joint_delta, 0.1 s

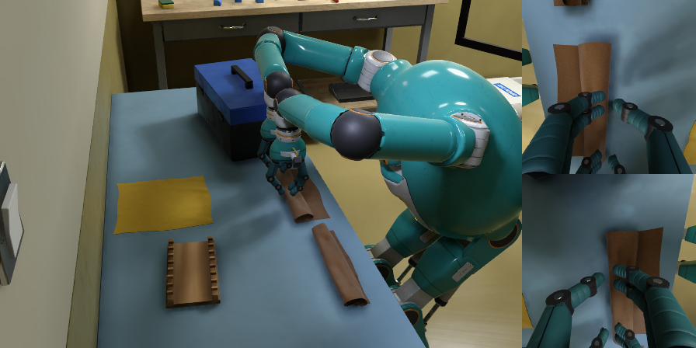R joints 125 57 -80 116 101 -86 -94, 438 -70 54, 0 0 -100, -100 1 0, 11, tips 0 -15 146, 12 13 147, -12 13 147. L joints 134 54 -90 113 -75 78 85, 440 48 53, 0 0 -100, 100 0 0, 10, tips 0 14 145, 12 -13 146, -12 -13 146. Torso joints 336. Base. Camera 745 1181 788, -18 -84 -51, -98 21 0

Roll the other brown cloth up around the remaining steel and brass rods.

R497499499500497502500499t500501499i500500500m500499500 L498499499499498498500501t500501500i500500500m500500500 B500500500
